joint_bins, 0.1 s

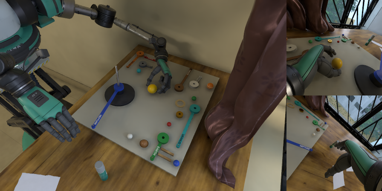R joints 54 37 -37 132 35 -109 54, 462 -119 172, 0 0 -100, 100 0 0, 96, tips 15 -12 123, 21 106 124, 4 106 125, -13 107 122, -28 104 102. L joints 48 57 -44 67 133 -56 -25, 575 282 37, -16 -77 -61, -96 27 -8, 58, tips 15 -10 124, 24 -83 125, 7 -83 125, -10 -40 65, -21 -39 59. Torso joints 189. Base. Camera 835 -269 641, -34 58 -74, 86 50 0

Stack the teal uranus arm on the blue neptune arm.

128 128 128 128 128 128 128 255 128 128 128 128 128 128 128 128 128 128 128 128 128 128 128 128 129 128 129 128 128 129 154 128 128 128 128 128 128 128 128 128 128 128 128 128 128 128 128 128 128 128
